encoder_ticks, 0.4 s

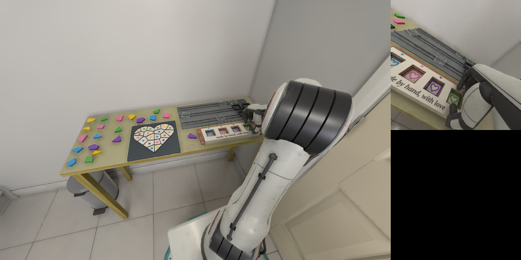R joints 54 14 106 30 51 -85, 495 -375 27, 2 9 -100, 99 -14 0, 28, tips 24 32 155, 23 101 156, 9 62 105, -14 58 93, -30 55 84. Torso joints 332. Base. Camera 18 127 603, 68 -25 -69, -34 -94 0
2657,2204,3258,2394,2631,1078,28,24,32,155,23,101,156,9,62,105,-14,58,93,-30,55,84,332,0,0,2048

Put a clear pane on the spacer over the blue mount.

2647,2195,3256,2385,2631,1100,28,24,32,155,23,101,156,9,62,105,-14,57,94,-30,55,85,332,0,0,2048
